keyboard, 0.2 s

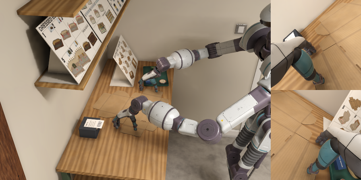R 97 1283 1867, 8 100 -2, -93 8 35, 102, tips 22 -3 154, 30 119 155, 6 119 154. L -65 1281 1432, 7 100 -3, 94 -8 -34, 102, tips 21 3 153, 30 -119 155, 6 -119 154. Base. Camera 2149, 0 57 82, 100 0 0

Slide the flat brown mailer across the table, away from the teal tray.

R> f5 L> d1 f5
